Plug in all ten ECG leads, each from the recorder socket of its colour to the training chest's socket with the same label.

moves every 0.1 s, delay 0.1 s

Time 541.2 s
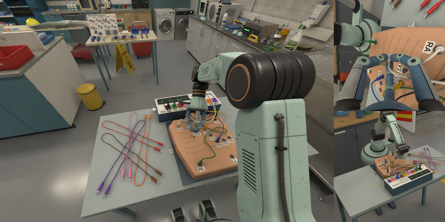C546 R534617335489571430511570570006t500488645i509506644m492505644e547533302 E487546

Rt500520488i477486482m523486482
Ri476486482m524486482
R500499500t500521487i475485481m524486481
R500494501i475485480m525485480
R499487502501501500500t500522486i474485479
R497483503503505500500i474484479m526485479
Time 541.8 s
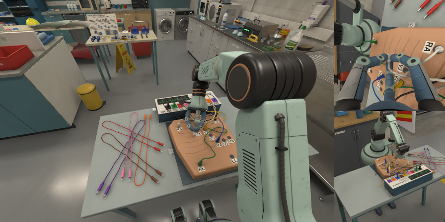C546 R534615335489571431511570570005t500488645i509506644m492505644e547533301 E487546

R495482505505509499500t500523485i473484478m527485478
R492482510507513499500i473484477m527484477
R488482514508515498500
R486485516509515498500
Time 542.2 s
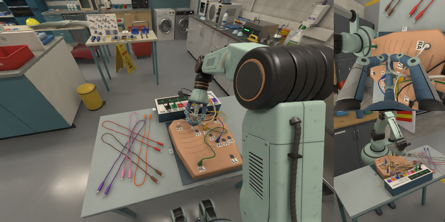C546 R531608339480577439523564573005t500488645i508506644m492505644e548528297 E487546

R484488518509515498500
R484492518508515497500
R483494519508515496500
R483496519509515496500
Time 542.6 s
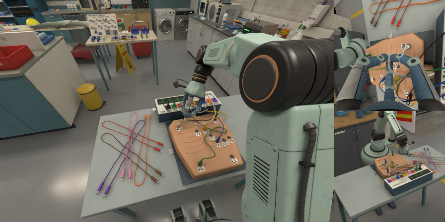C546 R524603347472585455542553574005t500488645i508506644m492505644e548525292 E487546

R483497520509516496500
R483498519508516496500
R482500519508515495500
R482502520507515494500
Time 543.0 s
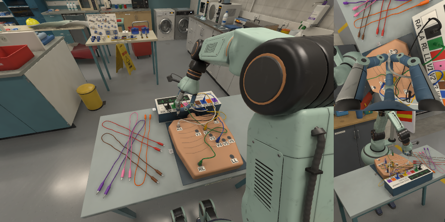C546 R516602356469591473562541567005t500488645i508506644m492505644e546524290 E487546

R482502519507515494500
R482503519507515494500
R482504519507515493500
R482506520506515493500
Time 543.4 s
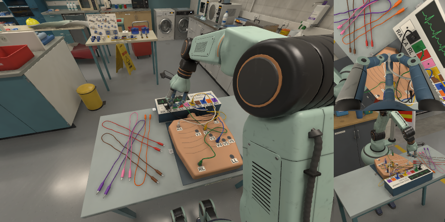C546 R509603365474596489579528555005t500488645i508506644m492505644e543524289 E487546

R482507519506514493500
R483509518506514492500
R484510517505514492500
R486511516504513493500
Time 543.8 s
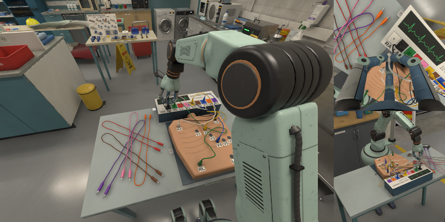C546 R501607373484599502591514538005t500488645i508506644m492505644e539526292 E487546

R488511513503511494500
R491511509502508496500
R494511506502505497500
R497508503
